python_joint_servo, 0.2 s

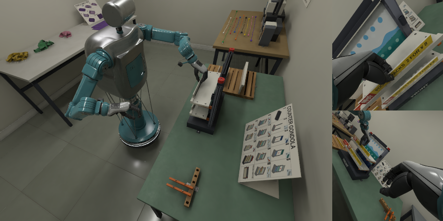R joints -14 44 53 127 95 -69 -27, 393 -397 1022, 43 25 -87, 75 43 50, 19, tips 15 30 125, 24 64 126, 6 64 125. L joints 89 19 -75 91 43 -85 64, 605 51 985, 7 3 -100, -100 5 -6, 1, tips 15 -38 125, 23 -54 125, 7 -53 126. Torso joints 269. Base. Camera 767 -771 1600, -31 60 -74, 91 41 -5
right.servo_j([-0.240, 0.769, 0.930, 2.215, 1.664, -1.204, -0.476])
right.gripper.move(0.019)
right.move_thumb(0.015, 0.030, 0.125)
right.move_index(0.024, 0.064, 0.126)
right.move_middle(0.006, 0.064, 0.125)
left.servo_j([1.551, 0.333, -1.312, 1.588, 0.746, -1.491, 1.113])
left.gripper.move(0.001)
left.move_thumb(0.015, -0.038, 0.125)
left.move_index(0.023, -0.054, 0.125)
left.move_middle(0.007, -0.053, 0.126)
torso.move(0.269)
base.move(0.000, 0.000, 0.000)

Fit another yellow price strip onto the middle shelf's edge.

right.gripper.move(0.017)
right.move_thumb(0.015, 0.031, 0.125)
right.move_index(0.024, 0.063, 0.126)
right.move_middle(0.006, 0.063, 0.125)
left.servo_j([1.551, 0.332, -1.313, 1.587, 0.746, -1.491, 1.113])
left.gripper.move(0.000)
left.move_thumb(0.016, -0.041, 0.124)
left.move_index(0.023, -0.053, 0.125)
left.move_middle(0.007, -0.051, 0.125)
